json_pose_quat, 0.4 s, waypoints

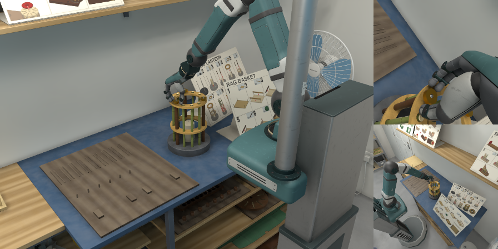R 575 33 1097, 2 -10 -99, 98 18 0, 34, tips 15 22 124, 23 71 125, 7 71 125. Base. Camera -541 906 1764, 67 -56 -48, -65 -76 -2
{"arm": {"position": [0.575, 0.033, 1.097], "rotation": [0.039, 0.640, 0.767, -0.033], "gripper": 0.034, "thumb": [0.015, 0.022, 0.124], "index": [0.023, 0.071, 0.125], "middle": [0.007, 0.071, 0.125]}, "base": [0.000, 0.000, 0.000]}

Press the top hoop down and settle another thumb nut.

{"arm": {"position": [0.574, 0.034, 1.093], "rotation": [0.063, 0.608, 0.790, -0.048], "gripper": 0.033, "index": [0.023, 0.070, 0.125]}}
